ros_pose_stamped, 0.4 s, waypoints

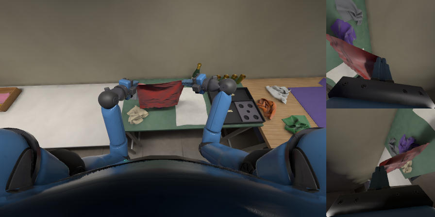R 542 -126 475, 56 68 -46, -30 -36 -89, 2. L 534 157 476, 84 -29 -47, 44 -16 88, 2. Base. Head 0 60. Camera 96 1 945, 50 0 -87, 0 -100 0
right_pose: {position: {x: 0.5416, y: -0.1256, z: 0.4754}, orientation: {x: -0.805, y: 0.290, z: -0.175, w: 0.488}}
right_gripper: {position: 0.0016}
left_pose: {position: {x: 0.5343, y: 0.1567, z: 0.4757}, orientation: {x: 0.699, y: 0.495, z: 0.301, w: 0.419}}
left_gripper: {position: 0.0018}
base: {forward: 0.0000, left: 0.0000, turn_left: 0.000}
head: {pan: -0.002, tilt: 1.049}

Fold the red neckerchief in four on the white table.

right_pose: {position: {x: 0.5418, y: -0.1262, z: 0.4753}, orientation: {x: -0.805, y: 0.290, z: -0.175, w: 0.488}}
right_gripper: {position: 0.0000}
left_pose: {position: {x: 0.5346, y: 0.1561, z: 0.4757}, orientation: {x: 0.699, y: 0.495, z: 0.302, w: 0.419}}
left_gripper: {position: 0.0002}
base: {forward: -0.0268, left: 0.0659, turn_left: 0.000}
head: {pan: -0.003, tilt: 1.048}
